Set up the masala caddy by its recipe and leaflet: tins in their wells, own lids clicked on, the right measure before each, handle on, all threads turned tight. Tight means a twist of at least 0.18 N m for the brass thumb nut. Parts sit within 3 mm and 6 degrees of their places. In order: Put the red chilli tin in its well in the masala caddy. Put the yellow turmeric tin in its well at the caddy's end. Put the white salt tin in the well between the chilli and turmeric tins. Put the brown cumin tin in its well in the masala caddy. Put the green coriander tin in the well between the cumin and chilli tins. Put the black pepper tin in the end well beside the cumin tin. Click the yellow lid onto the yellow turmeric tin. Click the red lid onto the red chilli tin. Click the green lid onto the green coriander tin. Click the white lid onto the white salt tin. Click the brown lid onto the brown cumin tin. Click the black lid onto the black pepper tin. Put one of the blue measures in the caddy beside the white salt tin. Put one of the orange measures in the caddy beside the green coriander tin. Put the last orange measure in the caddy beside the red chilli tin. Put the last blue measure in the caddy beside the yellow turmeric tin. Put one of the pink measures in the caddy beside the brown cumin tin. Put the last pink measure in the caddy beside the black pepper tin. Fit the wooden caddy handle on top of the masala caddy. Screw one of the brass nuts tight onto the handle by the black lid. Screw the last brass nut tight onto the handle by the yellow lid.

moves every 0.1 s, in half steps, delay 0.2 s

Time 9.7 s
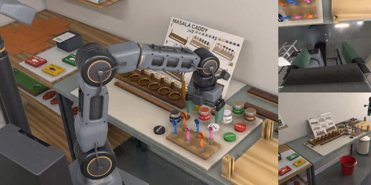C533 R535702524500600499578500437094e458631497

hold
B500500502
B501500506
B502500513
B503500519
B505500525
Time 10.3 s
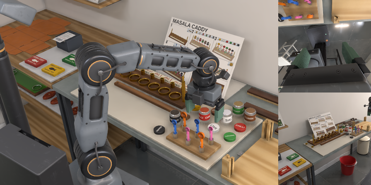C533 R534702527500600499580500439094e458631497

B506500531
R500500503 B506500537
B507500542
B508500547
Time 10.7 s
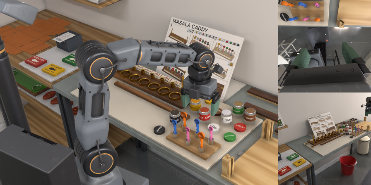C533 R531702537500600499584500446094e458631501

B509500552
B510501556
B511501561
B511501564
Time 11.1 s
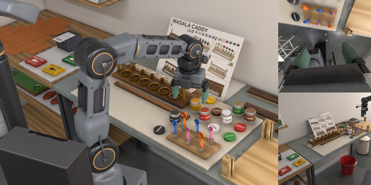C533 R523702554500600499592500460094e456631508

B512501567
B513501571
B513501574
R498500501 B513501577
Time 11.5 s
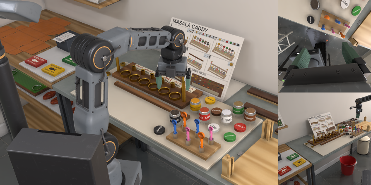C533 R507702578500600499599500483094e453631516

B514501581
B514501582
B515501584
B515501584
